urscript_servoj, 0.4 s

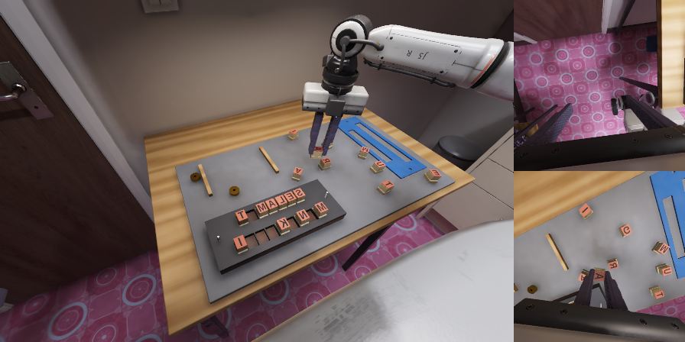R joints 99 65 -95 97 -83 93 64, 455 -362 93, -3 4 -100, -54 -84 -2, 23. L joints 66 71 -46 123 96 -112 51, 350 330 139, 0 0 -100, 0 -100 0, 128. Torso joints 290. Base. Head -25 47. Camera 142 -34 459, 62 -29 -73, -42 -91 0
servoj([1.7259, 1.1366, -1.6562, 1.6909, -1.4473, 1.6204, 1.1250]) # right
rq_move(209) # right
servoj([1.1584, 1.2470, -0.7960, 2.1533, 1.6784, -1.9600, 0.8825]) # left
rq_move(0) # left
set_torso([0.290])
set_base([0.000, 0.000, 0.0000])
set_head([-0.4385, 0.8202])

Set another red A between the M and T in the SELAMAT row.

servoj([1.6757, 1.0430, -1.5866, 1.8808, -1.4094, 1.6070, 0.5679]) # right
rq_move(255) # right
set_base([0.000, 0.000, -0.0001])
set_head([-0.4357, 0.8202])
